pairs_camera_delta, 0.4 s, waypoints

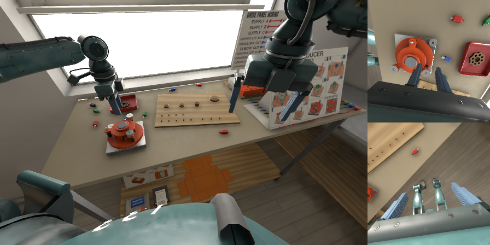R 181 -28 330, 0 73 68, 97 18 -19, 110. L -248 -53 507, 0 73 68, -20 -67 72, 34. Base. Camera 424, 0 -73 -68

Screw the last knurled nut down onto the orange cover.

R: position x=+0 y=+0 z=+0 | L: position x=-17 y=+2 z=-2 rotation rx=-0.1 ry=-31.8 rz=-29.1 | base forward=+0 left=+0 turn_left=+0.0
